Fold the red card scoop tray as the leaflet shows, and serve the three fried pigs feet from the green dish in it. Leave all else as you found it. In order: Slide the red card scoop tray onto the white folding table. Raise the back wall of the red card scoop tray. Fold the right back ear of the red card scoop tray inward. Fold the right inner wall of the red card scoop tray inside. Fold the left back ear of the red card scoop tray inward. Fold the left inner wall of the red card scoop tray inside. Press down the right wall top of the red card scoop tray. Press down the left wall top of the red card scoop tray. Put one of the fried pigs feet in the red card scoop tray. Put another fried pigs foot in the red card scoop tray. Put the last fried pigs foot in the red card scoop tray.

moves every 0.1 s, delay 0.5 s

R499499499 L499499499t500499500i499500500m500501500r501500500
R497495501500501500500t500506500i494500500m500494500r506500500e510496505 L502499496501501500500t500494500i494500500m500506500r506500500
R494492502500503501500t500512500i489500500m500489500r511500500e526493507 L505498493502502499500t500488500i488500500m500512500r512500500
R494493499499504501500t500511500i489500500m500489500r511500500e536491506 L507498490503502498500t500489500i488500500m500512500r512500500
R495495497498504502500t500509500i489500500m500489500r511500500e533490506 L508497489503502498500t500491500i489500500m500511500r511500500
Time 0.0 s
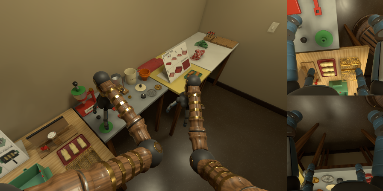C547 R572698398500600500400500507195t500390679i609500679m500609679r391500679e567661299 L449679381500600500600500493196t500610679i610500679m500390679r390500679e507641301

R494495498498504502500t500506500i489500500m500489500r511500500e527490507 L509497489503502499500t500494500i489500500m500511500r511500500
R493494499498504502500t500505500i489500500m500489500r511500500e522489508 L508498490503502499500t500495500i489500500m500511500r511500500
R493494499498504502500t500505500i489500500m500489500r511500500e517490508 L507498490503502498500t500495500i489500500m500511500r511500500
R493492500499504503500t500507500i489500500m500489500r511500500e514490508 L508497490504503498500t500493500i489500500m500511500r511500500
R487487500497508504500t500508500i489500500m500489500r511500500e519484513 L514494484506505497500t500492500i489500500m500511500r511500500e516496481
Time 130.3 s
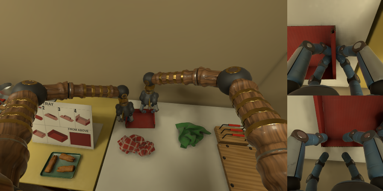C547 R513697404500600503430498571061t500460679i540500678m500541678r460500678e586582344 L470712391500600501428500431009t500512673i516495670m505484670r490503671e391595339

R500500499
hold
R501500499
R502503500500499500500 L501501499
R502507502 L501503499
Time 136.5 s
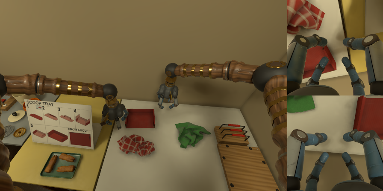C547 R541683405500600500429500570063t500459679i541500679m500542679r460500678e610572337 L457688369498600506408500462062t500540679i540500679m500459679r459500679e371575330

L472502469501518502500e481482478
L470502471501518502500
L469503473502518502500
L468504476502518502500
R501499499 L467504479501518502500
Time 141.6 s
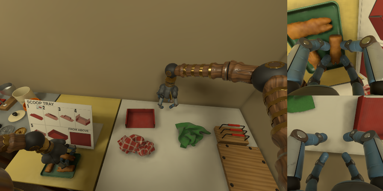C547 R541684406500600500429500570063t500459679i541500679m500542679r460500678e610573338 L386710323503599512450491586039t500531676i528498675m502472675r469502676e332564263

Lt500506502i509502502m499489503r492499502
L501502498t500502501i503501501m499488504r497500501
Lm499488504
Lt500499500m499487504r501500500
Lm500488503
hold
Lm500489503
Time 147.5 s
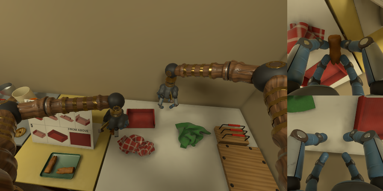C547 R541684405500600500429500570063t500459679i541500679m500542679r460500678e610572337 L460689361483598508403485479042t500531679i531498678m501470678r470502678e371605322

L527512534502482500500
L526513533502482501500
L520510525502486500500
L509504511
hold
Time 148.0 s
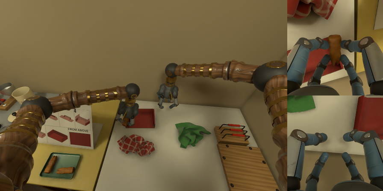C547 R541683405500600500429500570063t500459679i541500679m500542679r460500678e610572337 L474694380480598503416485447042t500531679i531498678m501470678r470502678e392612334

L498498499502501500500
hold
hold
hold
L499499500
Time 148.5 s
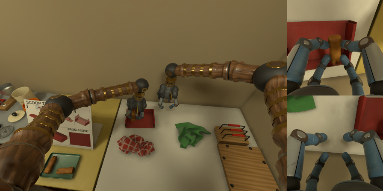C547 R541684405500600500429500570063t500459679i541500679m500542679r460500678e610572336 L483700392479598499431484429042t500531679i531498678m501470678r470502678e409616340

R499499499
R499499499
hold
hold
L500509499e505502501
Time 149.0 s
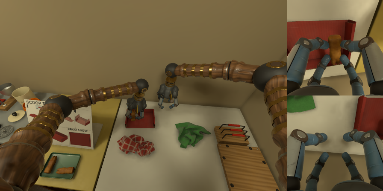C547 R541684405500600500429500570063t500459679i541500679m500542679r460500678e610572337 L483700392479598500431485429042t500531679i531498678m501470678r470502678e409616340

L501519499e508506500
L501521499e508509498
L500518499e507508498
L499514499
L499510499
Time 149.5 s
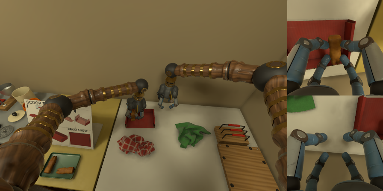C547 R541684405500600500429500570063t500459679i541500679m500542679r460500678e610572337 L483700393479598500431485429042t500531679i531498678m501470678r470502678e409616340

hold
L500501499
hold
hold
Lt500495498i495504498m496505498r505496498
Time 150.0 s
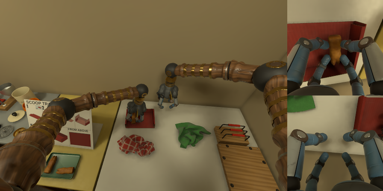C547 R541683405500600500429500570063t500459679i541500679m500542679r460500678e610572337 L483710393479598500431485430042t500531679i531498678m501470678r470502678e411619339

L500500499t500499500i499500500m500501500r501500500
Lt500501500i501500500m500499500r499500500
L500497499t500502500i502501500m500498500r498499500
L503485498i502501500m499497500r498499500
L504472497t500502500i503501500m499497500r497499500
L495466489499504499500t500503499i503501500m499496500r497499500e486486502
L483466478498509498500t500503500m499496501r497499501e470486496
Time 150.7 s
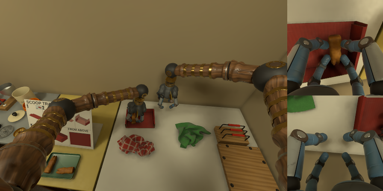C547 R541684405500600500429500570063t500459679i541500679m500542679r460500678e610572337 L483710393479598500431485430043t500532679i531497678m502470678r469503678e411620339

L472473469498513498500t500502500i502502501r497499501e460490488
L467480465497515497500r498499501e456493482
L465485462496516497500e456493479
L465488462496517497500i501500500e457493477
L465490462496517498500m499499500e457492474
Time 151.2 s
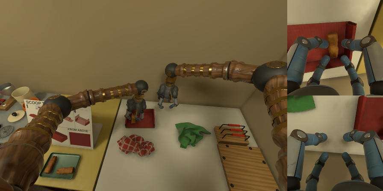C547 R541684405500600500429500570063t500459679i541500679m500542679r460500678e610572336 L482699390480598501427486433051t500536679i535498678m501466678r465502678e407616339

L465491461496516498500e459491472
L465491461496516497500
L464491462495517497500
L464492462496517498500
L463495462496516498500
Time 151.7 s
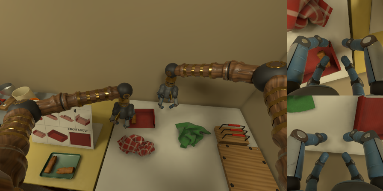C547 R541683405500600500429500570063t500459679i541500679m500542679r460500678e610572337 L465689371486599502410488457054t500537679i537500679m500464679r463500679e383611329

L465499461496516497500
L467502460496516497500e469484460
L468505460496516498500
L466506462497516498500
L464507464497517497500
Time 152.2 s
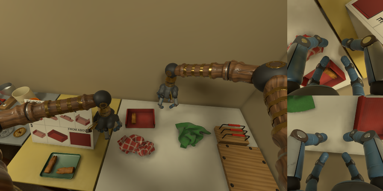C547 R541683405500600500429500570063t500459679i541500679m500542679r460500678e610572337 L446685351491600500401492488055t500537679i537500679m500463679r463500679e360605310

L462508466496517497500
L461509469496516497500
L460511471497516497500
L459512472497516497500
L458513474497516497500
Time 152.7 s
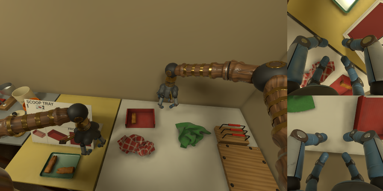C547 R541683405500600500429500570063t500459679i541500679m500542679r460500678e610572337 L427687330496600497402497519055t500537679i537500679m500463679r463500679e342596286

L457514477497516498500
L460514480497514498500
L475509488499509499500
L492502495500503500500
hold
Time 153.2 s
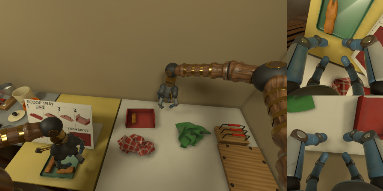C547 R542683406500600500429500570063t500459679i541500679m500542679r460500678e611572337 L406694314501600491413505549055t500537679i537500679m500463679r463500679e333584260

hold
hold
hold
hold
R501498498 L502499498
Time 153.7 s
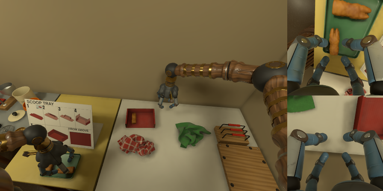C547 R542683406500600500429500570063t500459679i541500679m500542679r460500678e611572338 L392699307502599488423509563055t500537679i537500679m500463679r463500679e331576248

hold
hold
hold
L502510496497503500500t500502500i501500500m500498500r498500500
L502520492494505499500
L502520494
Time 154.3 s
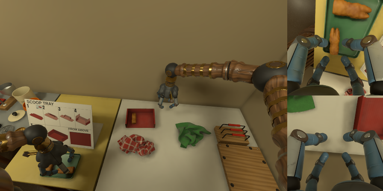C547 R542683406500600500429500570063t500459679i541500679m500542679r460500678e611572337 L392699307501599488423509563055t500537679i537500679m500463679r463500679e331576248

L501516498499501500500
L501514498
L501512499
L501507499
L501502499
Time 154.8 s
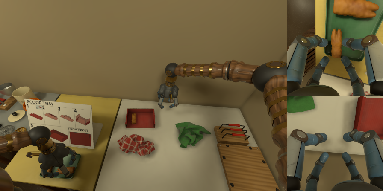C547 R542683406500600500429500570063t500459679i541500679m500542679r460500678e611572338 L392704305502598483426513566058t500539679i538500679m500461679r462500679e331579251

hold
hold
Lt500495500i495500500m500505500r505500500
hold
Lt500495500m500505500r505500500
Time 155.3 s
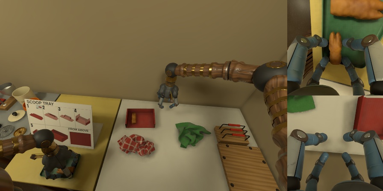C547 R542683406500600500429500570063t500459679i541500679m500542679r460500678e611572337 L392711305501598483426513566058t500538679i538500679m500461679r462500679e332584253

Lt500501500i499500500m500501500r501500500
Lt500497499i495500498m500506498r506499498
Lt500493497i490500496m500511496r511499496
Lt500490496i486501494m500514494r514499494
L501498499i488501495
L501493499m498511495
L501484499i489503495m497509496
L501477499
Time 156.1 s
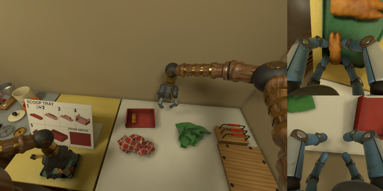C547 R542683406500600500429500570063t500459679i541500679m500542679r460500678e611572337 L392711305501598483426513566051t500535679i535500679m500464679r465501679e332584253

L501472499i489504495m496509496r510497495
L501477499
L501489499
hold
hold
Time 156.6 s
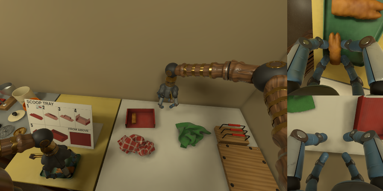C547 R542683405500600500429500570063t500459679i541500679m500542679r460500678e611572337 L393708305501598483426513566045t500532678i532498678m502468678r468502678e332582253

Li489505495m496509496r510496496
hold
L510495505500497500500
L526487517500490500500i489506495m495509497
L538482526500486500500
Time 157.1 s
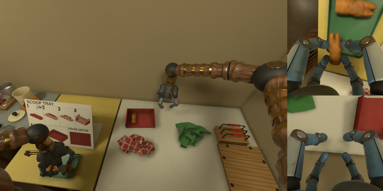C547 R542683406500600500429500570063t500459679i541500679m500542679r460500678e611572338 L392699305501598483426513566045t500532678i532498678m501468678r468502678e331575252

L541482528499485500500
R501500499 L541483528499485500500
L541483528500485500500
L542484527500485499500i489507495m494509496r510495496
L542484527500485499500
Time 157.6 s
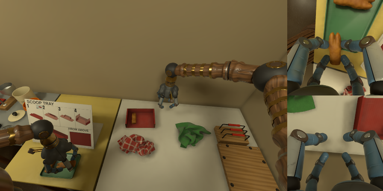C547 R542683406500600500429500570063t500459679i541500679m500542679r460500678e611572338 L400696310503598483420513558045t500533678i532499678m501468678r468502678e332577256

L542486527500485500500
L542488528500485500500e518512541
L542492529501485499500i489508495e521513540
L543497529501485499500
L542501530500484499500
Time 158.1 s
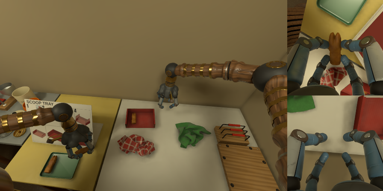C547 R542683405500600500429500570063t500459679i541500679m500542679r460500678e611572337 L422687326508598483406513533045t500533678i532499678m501468678r468502678e336585275

L541503531500484499500
L541505530501485499500m493508496r511494496
L541507530501485500500e531516534
L541508531501485500500e533515533
L541509531501485499500e534517529
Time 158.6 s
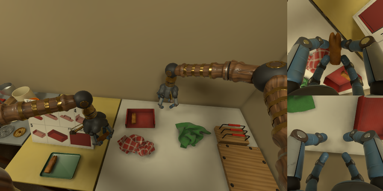C547 R542683405500600500429500570063t500459679i541500679m500542679r460500678e610572337 L445683342513598486401514504045t500533678i532499678m501468678r468502678e347593297

L540509531501485499500e535516527
L539510530501485500500e536514526
L540511530501485500500e537513525
L540511531501485499500
L539511531501485499500
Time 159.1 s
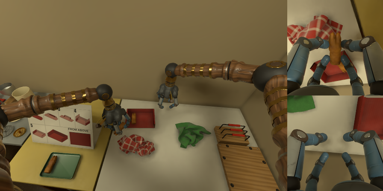C547 R541683405500600500429500570063t500459679i541500679m500542679r460500678e610572337 L467687360517598490404514475045t500533678i532499678m501468678r468502678e363602316

L539510531502484500500
L539511531502484500500e542509519
L539512530501485499500e543507518
L530509524502489499500
L514504511502494500500
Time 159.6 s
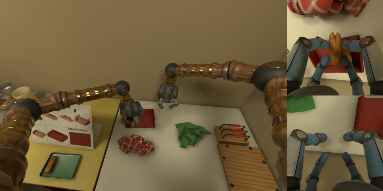C547 R541683405500600500429500570063t500459679i541500679m500542679r460500678e610572337 L489693377520598494415514449045t500533678i532499678m501468678r468502678e383610329

hold
hold
hold
Lt501492496m492508496r511493495
hold
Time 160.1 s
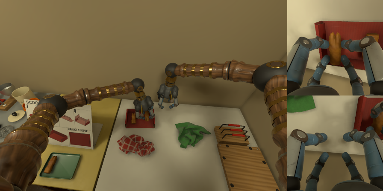C547 R541683405500600500429500570063t500459679i541500679m500542679r460500678e610572336 L507699392520598499431514429045t500533678i532499678m501468678r468501678e404614339

R500500500 L499500500
hold
hold
hold
L499510499
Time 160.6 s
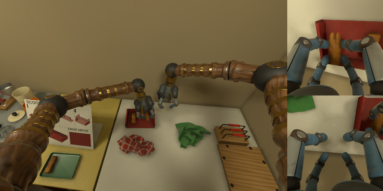C547 R541683405500600500429500570063t500459679i541500679m500542679r460500678e610572337 L507699393520598500431515429045t500532678i532499678m501468678r468501678e404614339

L499520499
L500522499
L500519499
L500515498
L500510498e505503500
hold
